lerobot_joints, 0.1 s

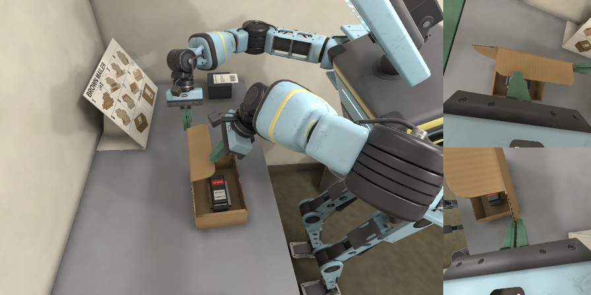R joints 116 34 -87 74 -71 77 -52, 609 -157 185, 0 42 -91, 100 -1 0, 2. L joints 152 21 -117 110 -95 61 91, 534 53 259, 53 -7 -85, -1 -100 8, 0. Torso joints 419. Base. Camera 564 544 801, -7 -69 -72, -100 10 0
{"right_j1.pos": 116.3, "right_j2.pos": 34.4, "right_j3.pos": -87.5, "right_j4.pos": 73.8, "right_j5.pos": -71.0, "right_j6.pos": 77.5, "right_j7.pos": -51.7, "right_grip.pos": 2, "left_j1.pos": 151.6, "left_j2.pos": 20.8, "left_j3.pos": -116.6, "left_j4.pos": 110.0, "left_j5.pos": -94.8, "left_j6.pos": 60.9, "left_j7.pos": 91.4, "left_grip.pos": 0, "t1.pos": 418.7, "forward.pos": 0.0, "left.pos": 0.0, "turn_left.pos": 0.0}

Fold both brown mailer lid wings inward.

{"right_j1.pos": 116.3, "right_j2.pos": 34.3, "right_j3.pos": -87.5, "right_j4.pos": 73.7, "right_j5.pos": -71.1, "right_j6.pos": 77.5, "right_j7.pos": -51.7, "right_grip.pos": 0, "left_j1.pos": 150.2, "left_j2.pos": 30.3, "left_j3.pos": -114.6, "left_j4.pos": 108.6, "left_j5.pos": -86.3, "left_j6.pos": 60.2, "left_j7.pos": 67.3, "left_grip.pos": 36, "t1.pos": 418.7, "forward.pos": -0.1, "left.pos": 0.0, "turn_left.pos": 0.0}
